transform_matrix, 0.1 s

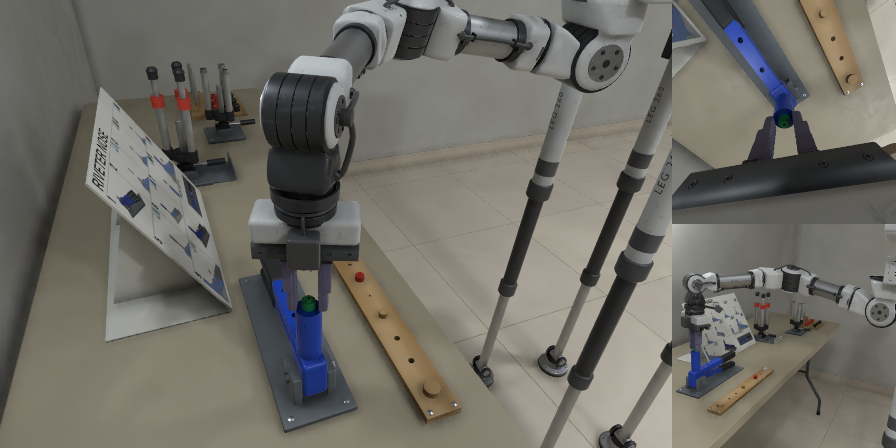R 794 318 930, 0 0 -100, -97 24 0, 25. Base. Camera 856 709 1293, -20 -81 -55, -97 22 2
matrix: -0.239 -0.971 -0.002 0.794 -0.971 0.239 -0.001 0.318 0.002 0.001 -1.000 0.930; gripper: 0.025
base: 0.000 0.000 0.000

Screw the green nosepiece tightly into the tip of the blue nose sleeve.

matrix: 0.271 -0.963 -0.002 0.794 -0.963 -0.271 -0.002 0.319 0.001 0.002 -1.000 0.930
